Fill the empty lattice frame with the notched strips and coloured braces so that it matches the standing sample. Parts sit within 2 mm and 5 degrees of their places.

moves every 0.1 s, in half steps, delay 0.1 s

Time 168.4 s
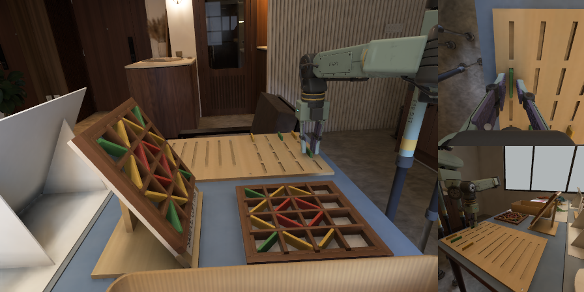C522 R566582439500600500400500498020e589511352

hold
hold
hold
hold
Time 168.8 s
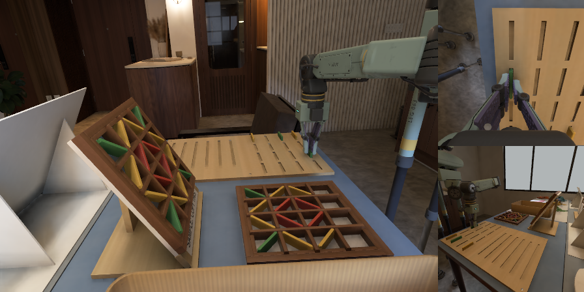C522 R566582439500600500400500498006e589511352

hold
R500476500
R499452498500498500500
R498444485500492500500
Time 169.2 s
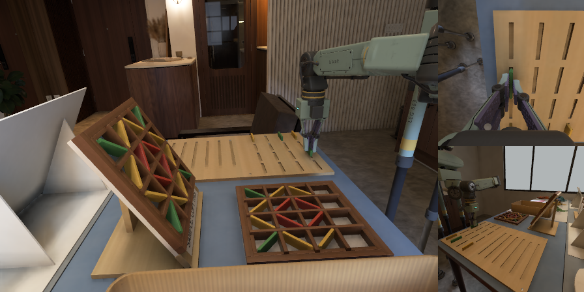C522 R566579439500600500400500498006e589510352

R496448465502484499500
R494462441502482499500
R491476417499480498500
R489490402499480498500e580516451
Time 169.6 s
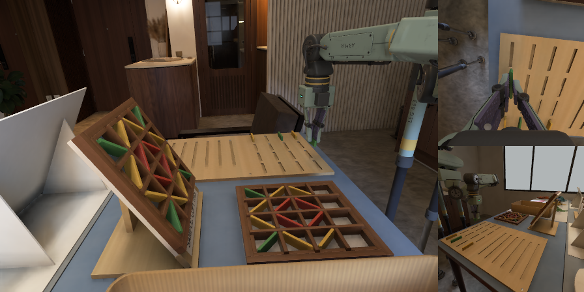C522 R565569430500600501401500487006e598506347

R489496398500480500500e584522454
R488500396498480501500
R489500398497482499500
R488502396497482499500
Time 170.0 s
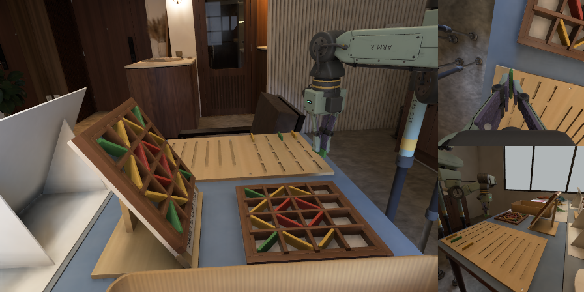C522 R562568408500600501404500473006e616510337

R487502394498480501500
R489500398498480501500
R488498396500480500500
R487500394500480500500
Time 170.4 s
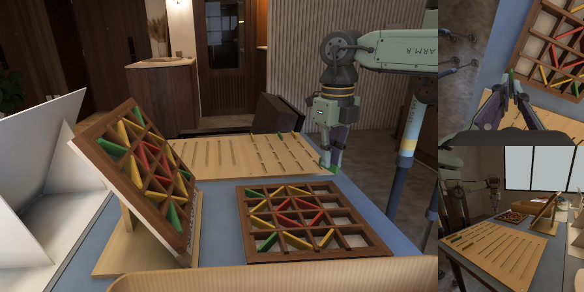C522 R560568385500600501409500459006e631513332

R488502396497480499500
R489500398497482499500
R487500399498482501500
R489504402498480501500
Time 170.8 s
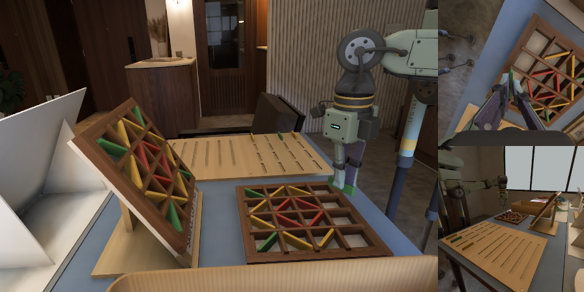C522 R557568360500600501416501445006e642516331

R489508409498480501500
R492512426498482501500
R493516444498482501500
R495518464498482501500
